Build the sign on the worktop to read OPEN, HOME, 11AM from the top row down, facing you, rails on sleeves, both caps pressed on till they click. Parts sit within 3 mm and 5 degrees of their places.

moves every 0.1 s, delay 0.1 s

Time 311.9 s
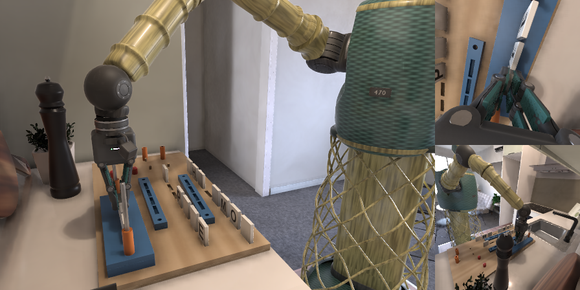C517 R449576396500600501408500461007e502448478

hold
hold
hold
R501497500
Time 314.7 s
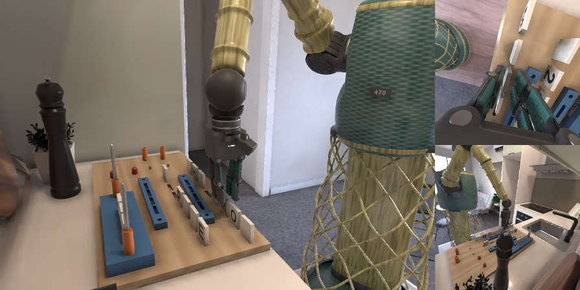C517 R507580408501600500408501461023e525422473

R500508500
hold
hold
R501500500500500500477
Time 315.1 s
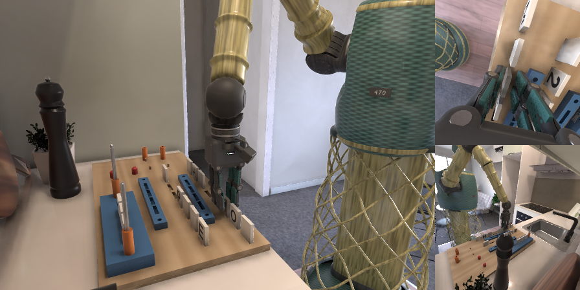C517 R507582408501600500408501461023e524424472

hold
hold
hold
hold
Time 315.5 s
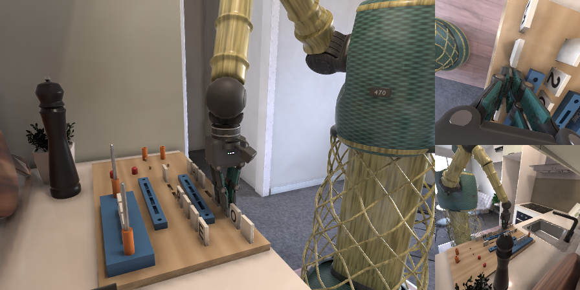C517 R507582408501600500408501461007e524424472

hold
R500498500
R500493500
R500481500500501500500
R497470500500504500500
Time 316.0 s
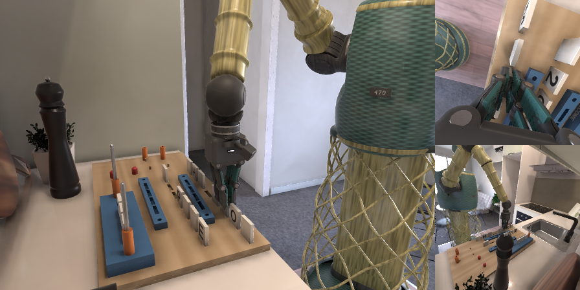C517 R507579408501600500408501461007e525421474

R491462500500514500500
R483461500501526500500
R474466502501537500500
R468473503500546500500
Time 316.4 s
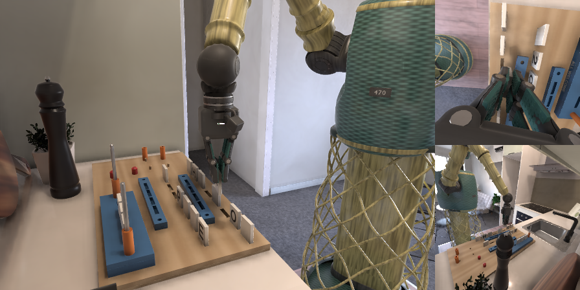C517 R500563409501600501400501496007e531412479

R465484505500550500500
R465494506501550500500
R465500505501550501500
R465501504500551501500
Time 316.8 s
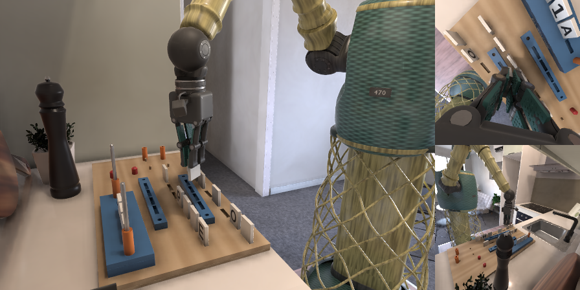C517 R484559411502600501424501565007e536412474

R466500502500551501500
R465500501500551501500
R465500498500550501500
R465501496500550500500
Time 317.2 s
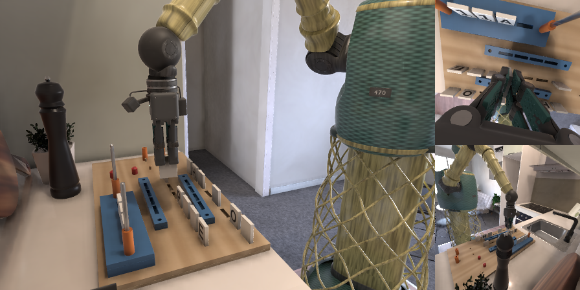C517 R469559411502600501490499600007e539418464

R466501496500551500500
R466501495500551501500
R467501494501550501500
R468503493500548501500
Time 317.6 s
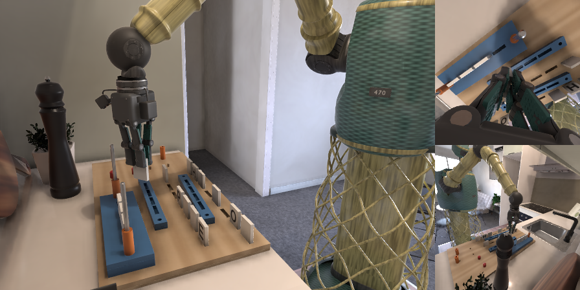C517 R454559409502600501562498579007e540429453

R473511494500541501500
R479519496500532501500
R488525497500520501500
R495526498500508501500
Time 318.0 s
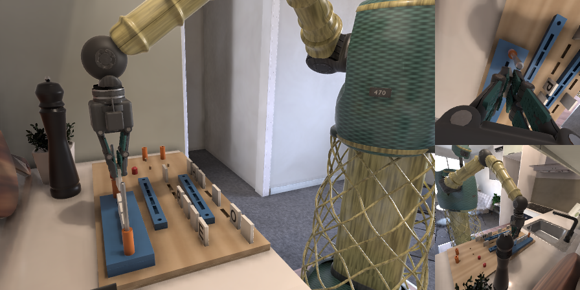C517 R445566407502600501591498541007e537441446

R500519500500502500500
R501510500
R500503500
R501502500
